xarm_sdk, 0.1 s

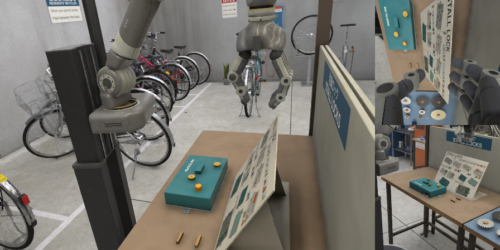R 569 -329 390, -1 0 -100, 97 -26 -1, 49, tips 0 -37 176, 30 35 178, 0 35 178, -30 35 178. Base. Camera 490 -1008 599, -15 91 -38, 99 12 -10
arm.set_servo_cartesian([569.0, -329.0, 389.6, -179.2, 0.0, 75.2])
arm.set_gripper_position(275)
arm.move_thumb(0.0, -37.3, 175.9)
arm.move_index(30.3, 35.1, 178.0)
arm.move_middle(0.0, 35.2, 177.8)
arm.move_ring(-30.3, 35.3, 178.2)
base.move(0.0, 0.0, 0.0)

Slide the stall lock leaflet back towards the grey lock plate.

arm.set_servo_cartesian([563.6, -325.8, 399.3, -179.8, -0.1, 75.2])
arm.move_thumb(0.0, -36.8, 175.8)
arm.move_index(30.3, 34.6, 177.9)
arm.move_middle(0.0, 35.0, 177.8)
arm.move_ring(-30.3, 35.7, 178.3)
